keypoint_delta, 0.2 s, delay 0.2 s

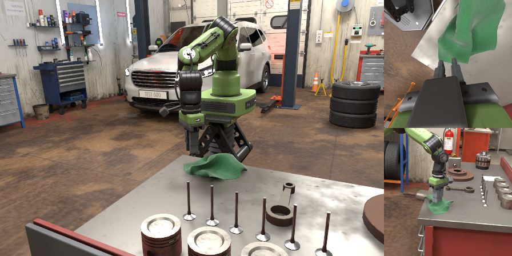R -9 341 912, 0 100 0, 43 0 -91, 19. Camera 410, -1 29 96, 100 3 0

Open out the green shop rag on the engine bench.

R492515507525500491477500510
